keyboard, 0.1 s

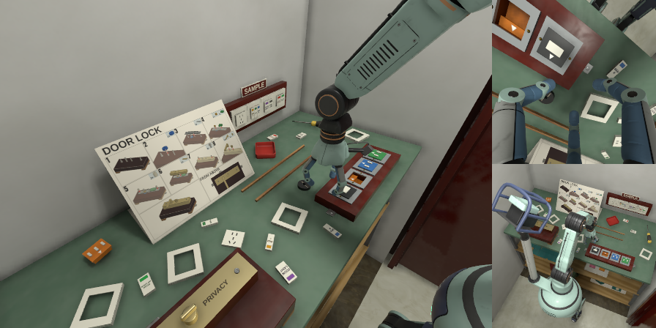R 210 449 492, 6 100 0, -66 4 -75, 66, tips 0 -41 147, 36 20 146, -35 21 147. Base. Camera 547, -4 60 80, 100 6 0

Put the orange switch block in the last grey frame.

> a27 s3 q1
